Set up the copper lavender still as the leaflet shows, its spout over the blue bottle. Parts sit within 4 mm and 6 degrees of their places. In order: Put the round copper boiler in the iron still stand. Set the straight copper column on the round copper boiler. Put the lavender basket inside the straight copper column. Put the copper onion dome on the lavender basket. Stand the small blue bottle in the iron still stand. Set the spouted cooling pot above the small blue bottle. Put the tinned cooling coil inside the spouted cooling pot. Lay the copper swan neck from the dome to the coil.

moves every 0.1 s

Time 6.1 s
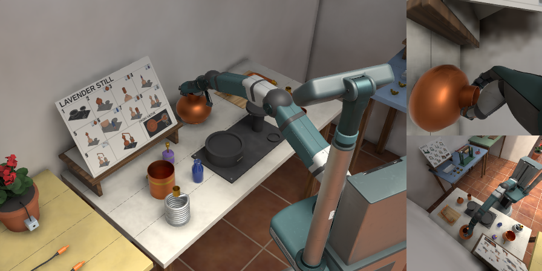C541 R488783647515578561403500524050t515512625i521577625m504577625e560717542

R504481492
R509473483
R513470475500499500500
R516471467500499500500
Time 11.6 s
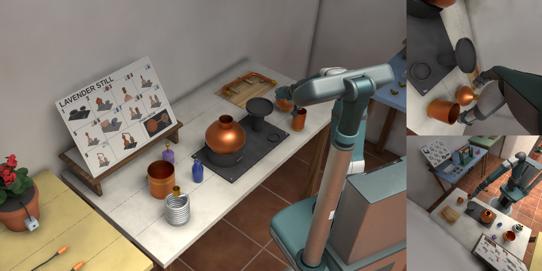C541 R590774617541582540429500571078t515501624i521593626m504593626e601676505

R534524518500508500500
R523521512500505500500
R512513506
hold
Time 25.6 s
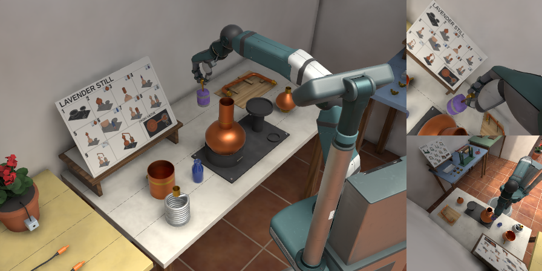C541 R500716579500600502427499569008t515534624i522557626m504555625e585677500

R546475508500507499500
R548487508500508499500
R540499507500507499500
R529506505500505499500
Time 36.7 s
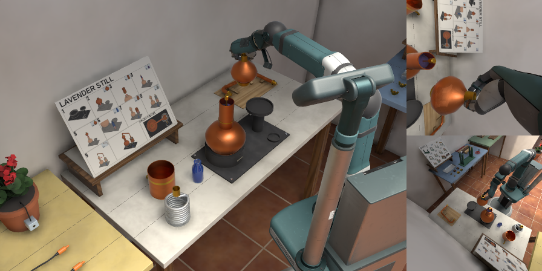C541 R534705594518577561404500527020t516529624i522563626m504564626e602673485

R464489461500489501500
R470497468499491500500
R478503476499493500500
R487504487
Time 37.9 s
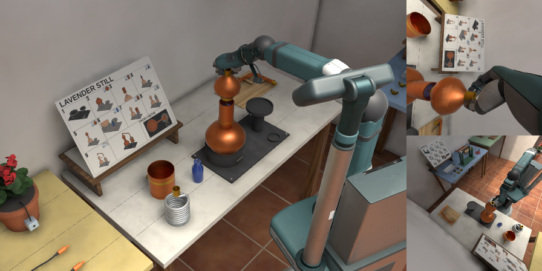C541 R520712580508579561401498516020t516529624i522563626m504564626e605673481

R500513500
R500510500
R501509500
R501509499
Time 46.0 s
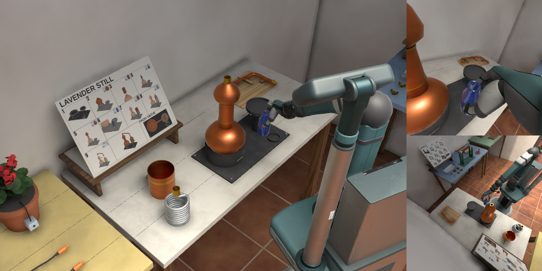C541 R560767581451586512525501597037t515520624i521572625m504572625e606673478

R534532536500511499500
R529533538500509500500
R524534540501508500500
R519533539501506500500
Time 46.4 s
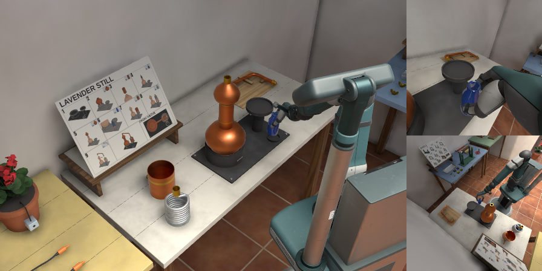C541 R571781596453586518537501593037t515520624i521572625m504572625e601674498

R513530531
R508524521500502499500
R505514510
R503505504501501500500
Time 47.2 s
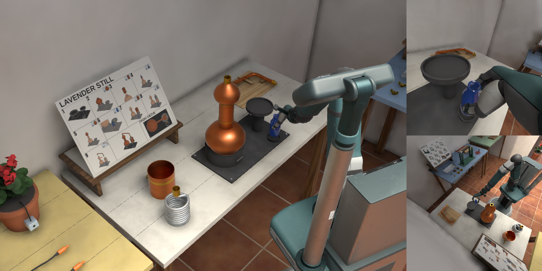C541 R575792606454587520541500591037t515520624i521572625m504572625e599679514

R500511501498500499500
R500509501
R500508500499500500500
R500508500
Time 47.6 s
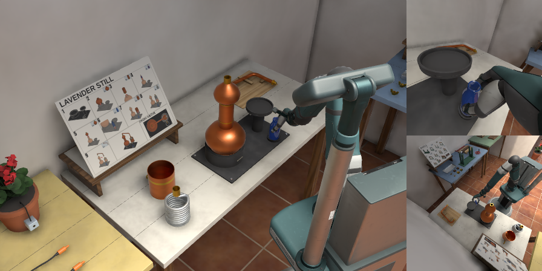C541 R575796606455587518540502591037t515520624i521572625m504572625e598681517

hold
hold
hold
R500501500t502527493i500482496m501491498
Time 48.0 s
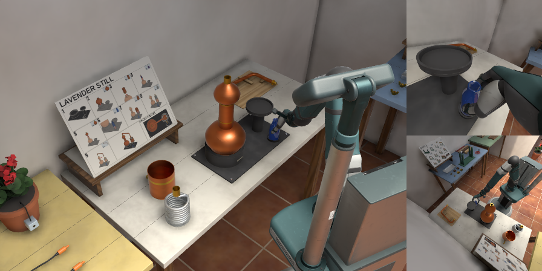C541 R575797606455587518541502591037t515520624i521572625m504572625e598681518

Rt501509498i500494499m500497499
Rt500499500i500501500m500501500
Rt500497500i499503500m500503500
Rt500496500i499505500m500505500
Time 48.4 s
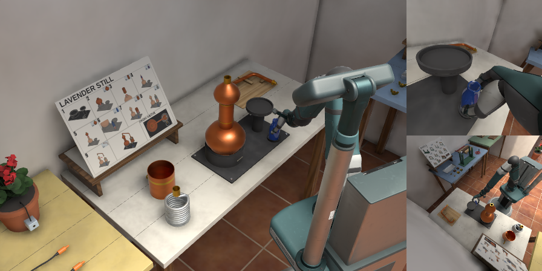C541 R575797606455587518541502591043t515517624i521574625m504574625e598681518

R500498500t500489500i500513500m500513500
R502488499500501500500t500491500i501510500m500510500
R505476498499502501500t500495500
R507465496497504502500
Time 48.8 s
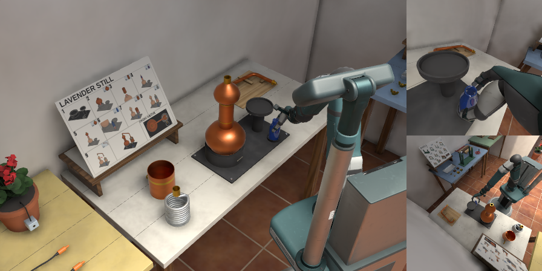C541 R576791606454587518542504590062t515508624i521585625m504585625e599679514

R506458493495506504500
R500454486491509507500
R491455478488511510500t500501500
R480463471487509510500
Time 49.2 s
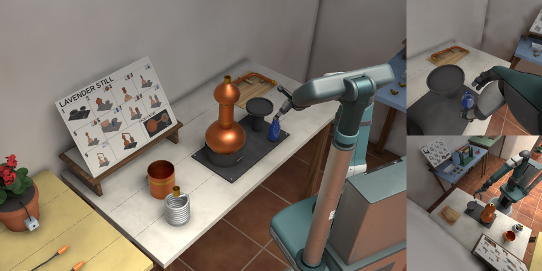C541 R574772598447584513553521582061t515509624i521585625m504585625e602674497

R470472466486507509500
R463480463486505507500
R459486462487503506500
R456490463487501505500
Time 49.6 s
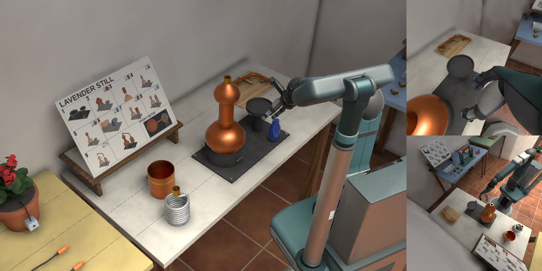C541 R560764583439579502555540573061t515509624i521585625m504585625e604673484

R453493464487500503500
R451495465488499502500
R449497465489499502500
R448499466489499500500
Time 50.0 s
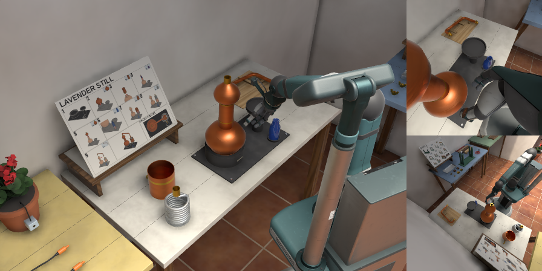C541 R541762569436576489553554565061t515509624i521585625m504585625e604673483

R447500468489499499500
R445502470490499498500
R444504470490499498500
R444506472491500497500
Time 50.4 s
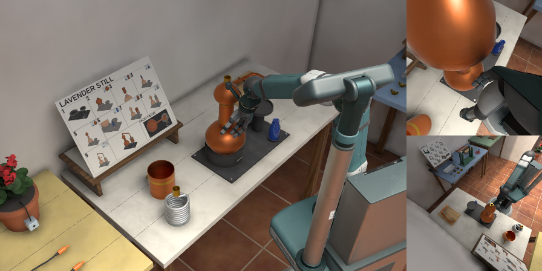C541 R519762557439576477555561557061t515509624i521585625m504585625e597673490

R444508475492500496500
R443509478493501496500
R442511479494502495500
R443513481494502495500
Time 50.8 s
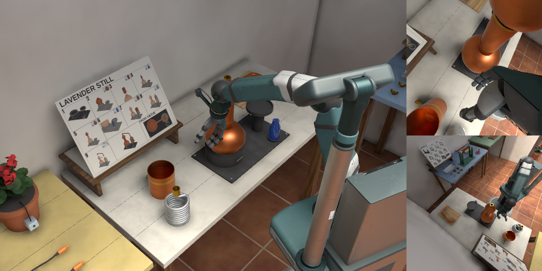C541 R496766549443577471560563549061t515509624i521585625m504585625e582677498

R444515483495502495500
R446517486496503495500
R450519488497504495500
R462520492498503497500
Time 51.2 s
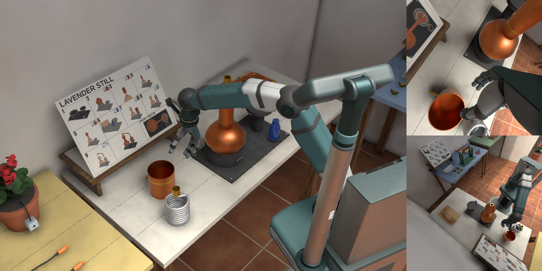C541 R475773544448580469567561542061t515509624i521585625m504585625e562687505

R476519495499502498500
R489512498
hold
R500500500
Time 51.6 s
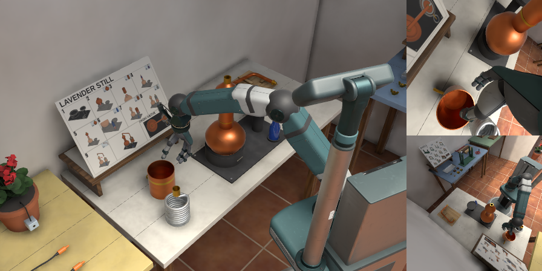C541 R470778543449580469569560541061t515509624i521585625m504585625e555693506

hold
R500501500t500506500i500494500m500494500
R501509500t500512500i500488500m500488500
R501517500t500512500i500488500m500488500
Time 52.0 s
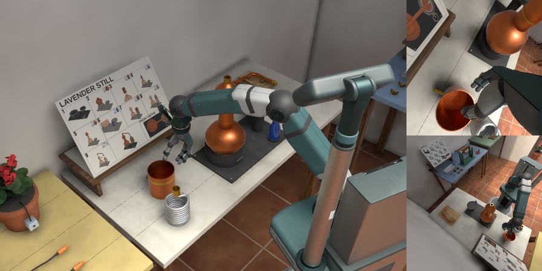C541 R471780543449580469569560541045t515517624i521577625m504577625e555693506

R501521500t500511500i500488500m500488500
R501520500t500509500i500495500m500495500
R501518500t500502500i500495500m500495500
R500516500t500503500i500496500m500497500
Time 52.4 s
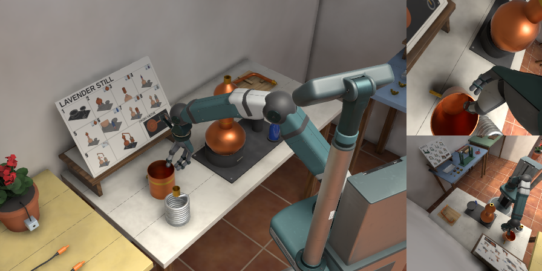C541 R471788543449580469568560541028t515525624i521568625m504568625e553695507

R500510500m500499500
Rt501512497i499492498m500496499
Rt501504499i500497499m500498500
Rt500499500i500502500m500499500
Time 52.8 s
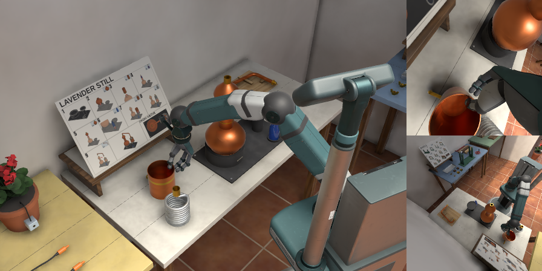C541 R471790543449580469568560541018t515531623i521563624m504565625e553695508

Rt500499501i500499501m500496500
Ri500498501m500496500
Rt500503500m500496500
Rt500503500i500495500m500496500
Rt500503501i500495500m500496501
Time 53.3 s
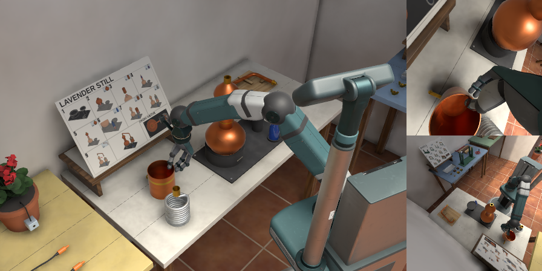C541 R471790543449580469568560541013t515532624i521560625m504560625e553695508

Ri500495500m500496501
Rt500504500i500495500m500495500
Rt500501500i500494500m500499500
Rt500502499i500498499m500498499
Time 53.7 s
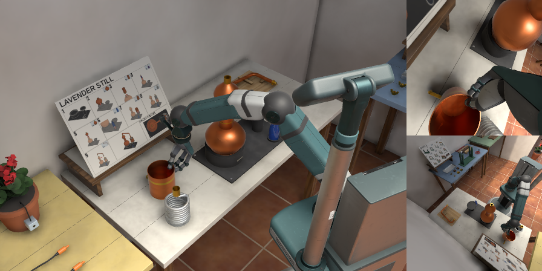C541 R471790543449580469568560541008t515533625i521555626m504557626e553695508

Rt500508498i500496498m500496498
Rt501514496i499493497m500495498
Rt501517494i499491496m501494497
hold
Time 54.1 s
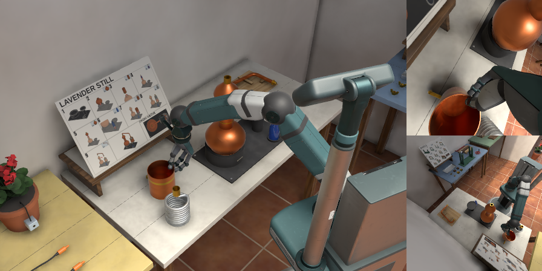C541 R471790543449580469569560541005t515535624i521554625m504557626e553695508

Rm501493497
Rt501515495
hold
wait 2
R501499500
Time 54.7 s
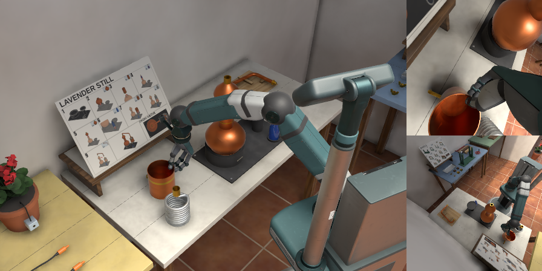C541 R471790543449580469569560541005t515535624i521554625m504557626e553695508

R508493500500497501500
R517486500500492501500
R529481501500487501500
R540482502500482501500
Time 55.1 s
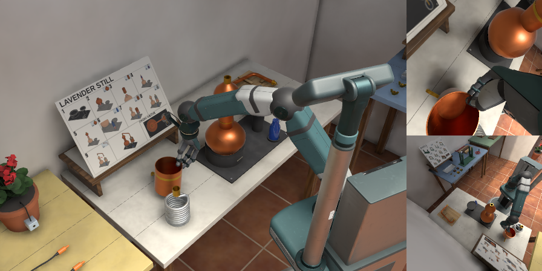C541 R480785542454580462562560550003t516537624i521554625m504555625e558691506

R548484503500478501500
R553485503500476500500
R554486505500475500500
R554487506500475500500
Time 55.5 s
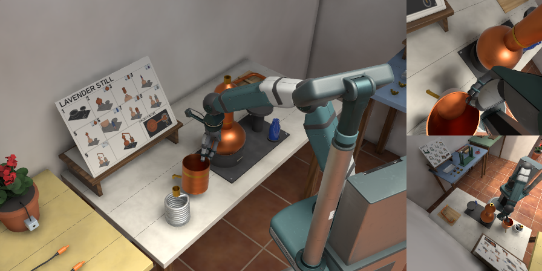C541 R502779543469580449540560569003t516537624i521554625m504555625e574681503

R554487508500475500500
R553485511500474500500
R551484514499474499500
R549483517499474499500
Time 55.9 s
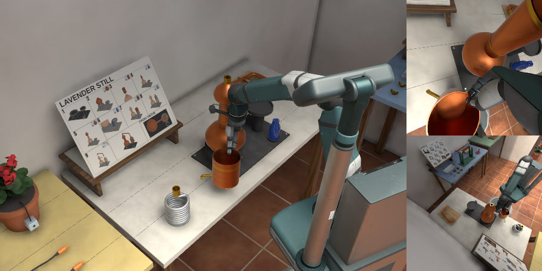C541 R525773548490580441513560579003t516537624i521554625m504555625e586676499

R545482520499474499500
R541482522500473500500
R536482524500473500500
R532481526499474499500t501512496
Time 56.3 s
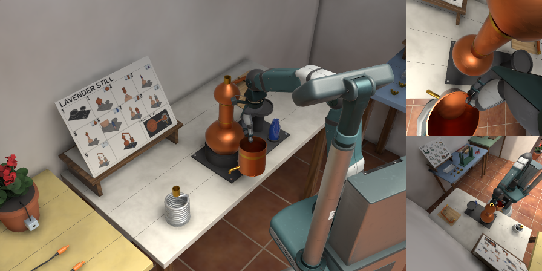C541 R543766557513581442482559578003t516537624i521554625m504555625e593675497

R527481527499474499500
R522483528499474499500
R518483528499474500500
R514484529499474500500
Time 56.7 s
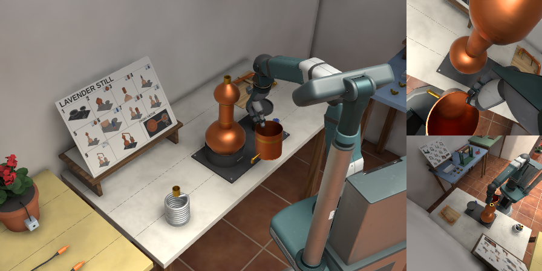C541 R553759569534580451454560566003t516537624i521554625m504555625e593676501

R510485528499474500500
R507487528499474500500
R505487527499474500500
R502488527499474500500
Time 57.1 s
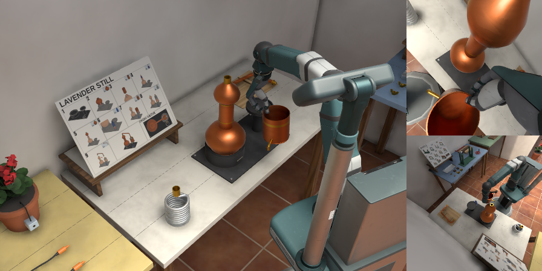C541 R557753581550580467433560544003t516537624i521554625m504555625e591678509

R500490526499474500500
R498491525499474500500
R496492524500474500500
R494493524500474500500
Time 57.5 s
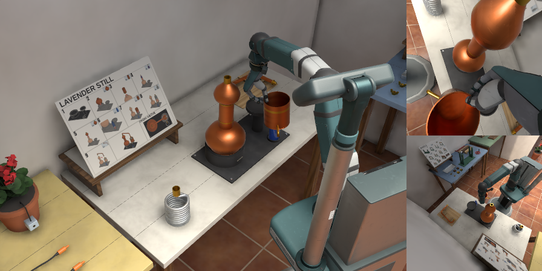C541 R556750593559580489422560516003t516537624i521554625m504555625e588682517

R492495524499474500500
R491496524499474500500
R491496523500474500500
R490497522500474500500
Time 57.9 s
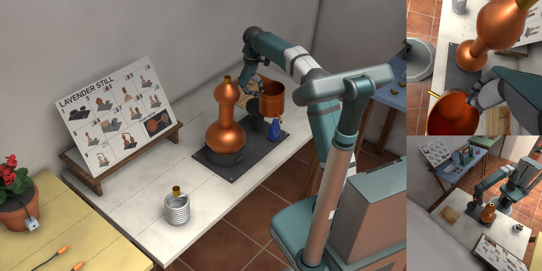C541 R552749604559580511421560486003t516537624i521554625m504555625e583687525

R489499522500474500500
R489501522499475500500t499512496
R490503518500480500500
R492505513500485500500
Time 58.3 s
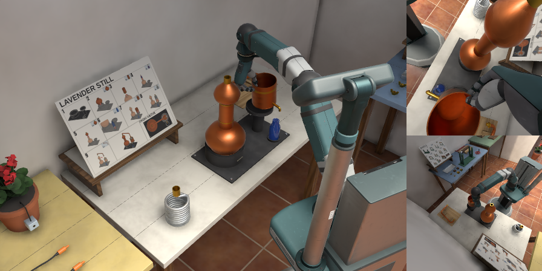C541 R548750613552580530430560461003t515537624i521554625m504555625e579694532

R496504507500492500500
hold
hold
hold
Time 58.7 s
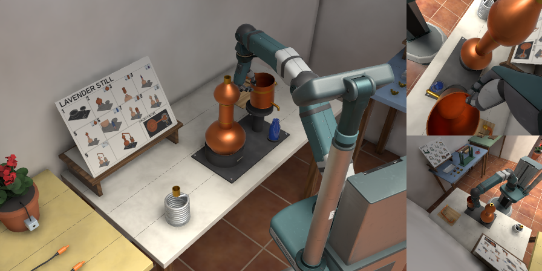C541 R547751614551580532432560458003t515537624i521554625m504555625e578695534

R497503497500497499500
R496507496499494499500
R496509496499494499500
R498508498499496499500
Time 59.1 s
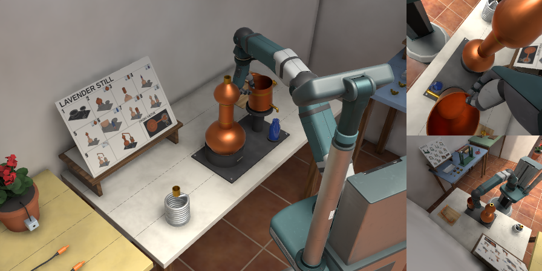C541 R546754613549580534436560452003t515537624i521554625m504555625e578695533

R499508499
R500508499
hold
R500500500
